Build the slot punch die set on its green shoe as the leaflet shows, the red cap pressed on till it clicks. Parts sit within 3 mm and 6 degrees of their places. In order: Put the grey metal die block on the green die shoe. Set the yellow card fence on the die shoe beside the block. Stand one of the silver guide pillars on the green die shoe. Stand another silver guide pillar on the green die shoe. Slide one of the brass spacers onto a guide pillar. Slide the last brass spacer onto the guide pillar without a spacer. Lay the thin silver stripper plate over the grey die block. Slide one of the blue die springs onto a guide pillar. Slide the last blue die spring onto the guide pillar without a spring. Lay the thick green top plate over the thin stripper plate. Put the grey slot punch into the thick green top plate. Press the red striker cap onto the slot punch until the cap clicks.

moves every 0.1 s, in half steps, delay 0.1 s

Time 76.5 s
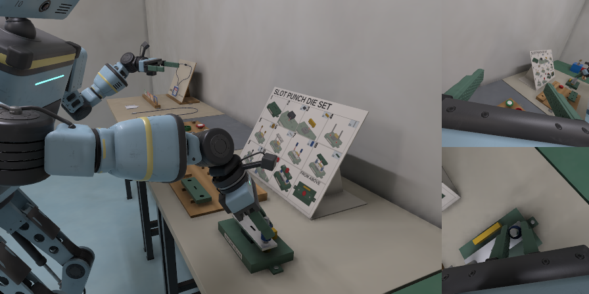C521 R519604390553585498498499400021e422542357 L442541611591507459459504409110e337581601

hold
R500502500
hold
hold
R500502500500500500510
hold
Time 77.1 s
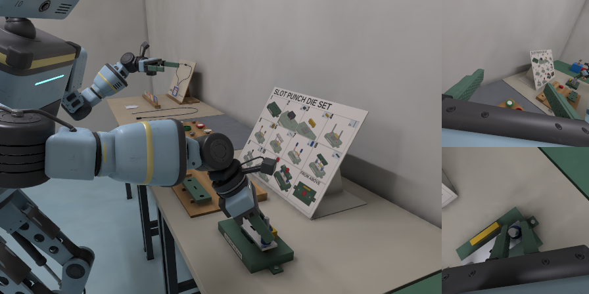C521 R519605390554584498498499400021e422543357 L442541611591507459459504409110e337581601

hold
hold
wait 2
R486478501500500500505e493482488
R472454501
R462436502
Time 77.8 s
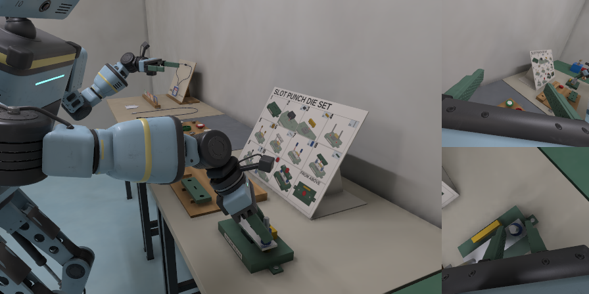C521 R518602390554584498498499400036e422542356 L443541611591507459459504409110e337581601

R456436508
R458446536500492500500
R459466568500482502500
R467488592498476502500
R473504603498474500500e523496525
